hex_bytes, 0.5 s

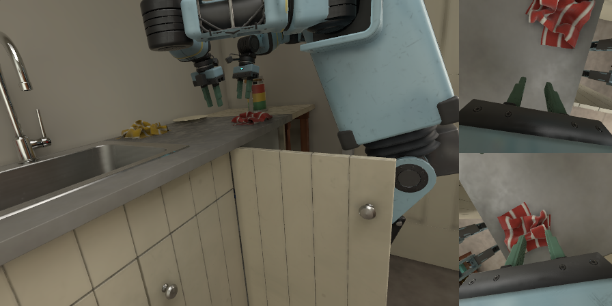R 55 43 1049, -21 97 -15, -67 -3 74, 39. L -61 51 898, 12 98 17, 79 0 -61, 38. Base. Camera 1064, -3 26 96, 99 12 0

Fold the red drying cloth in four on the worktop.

83E85A81290D74441EA54800800800800800800A6A800800800
